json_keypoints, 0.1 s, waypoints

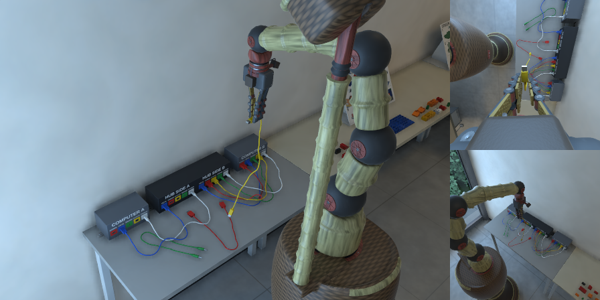R 462 -1 533, 1 0 -100, 98 20 1, 14. Base. Camera -592 879 1423, 65 -46 -61, -57 -82 3
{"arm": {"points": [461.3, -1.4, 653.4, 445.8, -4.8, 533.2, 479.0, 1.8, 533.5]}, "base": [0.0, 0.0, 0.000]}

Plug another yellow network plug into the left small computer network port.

{"arm": {"points": [454.2, -26.7, 633.9, 441.2, -30.7, 513.9, 468.4, -24.1, 514.0]}, "base": [-0.2, 0.0, 0.000]}
